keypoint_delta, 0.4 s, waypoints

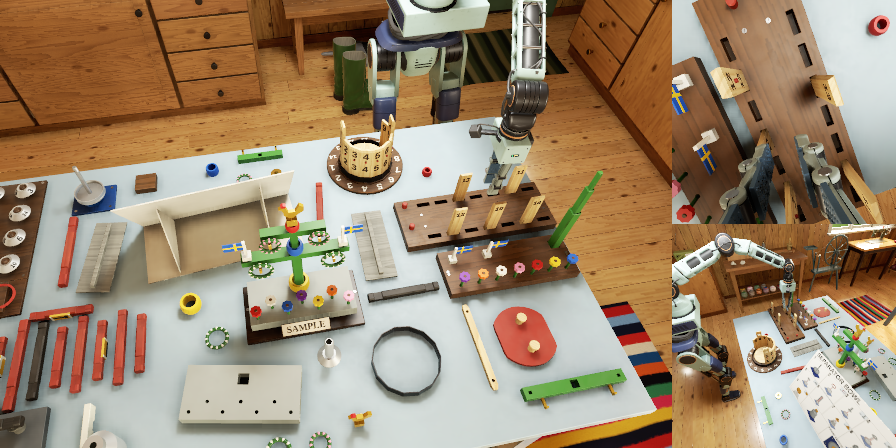R 401 955 817, 0 100 2, -7 -2 100, 26. Base. Camera 1108, 0 81 58, 100 0 0

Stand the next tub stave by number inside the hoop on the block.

R527509470506499497495501496 B500500500
